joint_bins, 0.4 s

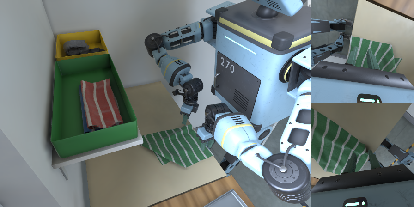R joints 86 21 -112 124 61 -78 -23, 259 -61 856, 3 -1 -100, -74 -67 -2, 35. L joints 76 36 -103 131 55 -84 12, 253 123 854, 1 1 -100, 100 6 1, 29. Torso joints 502. Base. Camera 669 521 1553, -29 -71 -65, -93 36 1

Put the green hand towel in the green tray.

123 134 138 122 131 126 158 81 131 127 131 120 136 131 117 67 128 128 128 128
